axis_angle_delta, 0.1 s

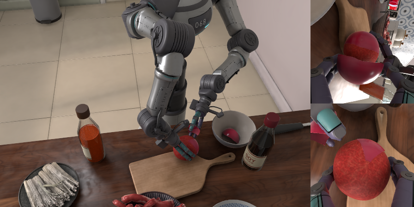R 332 -277 52, 33 48 -81, 93 -34 17, 70, tips 0 -41 97, 8 40 98, -8 40 98. L 315 -228 71, 32 -85 -41, 13 -39 91, 57, tips 0 36 96, 8 -33 96, -8 -33 96. Camera 637 -669 783, -50 45 -74, 67 74 -1

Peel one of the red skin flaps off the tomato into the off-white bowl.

right position: 0.0 0.0 0.0; gripper: 5.5; thumb: 0.0 0.6 0.1; index: 0.0 -0.6 0.1; middle: 0.0 -0.5 0.1
left position: -0.1 0.6 0.7; rotation: 0.76 -0.64 0.03 0.5; gripper: 4.3; thumb: 0.0 -0.3 0.0; index: 0.0 0.3 0.0; middle: 0.0 0.2 0.0
